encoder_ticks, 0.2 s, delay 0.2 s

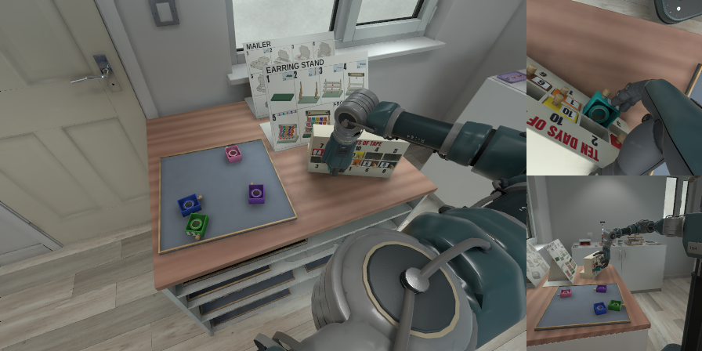R joints 92 119 -101 113 -108 72 54, 269 -612 943, 45 -66 -60, -33 50 -80, 89, tips 15 -8 123, 24 96 125, 7 96 125, -10 40 66, -22 39 59. Torso joints 699. Base. Head -50 48. Camera 101 -66 1419, 43 -51 -74, -77 -64 0
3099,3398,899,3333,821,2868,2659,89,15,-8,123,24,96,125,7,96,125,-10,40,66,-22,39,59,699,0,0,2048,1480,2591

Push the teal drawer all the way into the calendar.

3090,3416,849,3371,724,2794,2718,80,14,3,124,24,96,125,7,96,125,-10,40,67,-21,40,59,699,0,0,2048,1480,2591
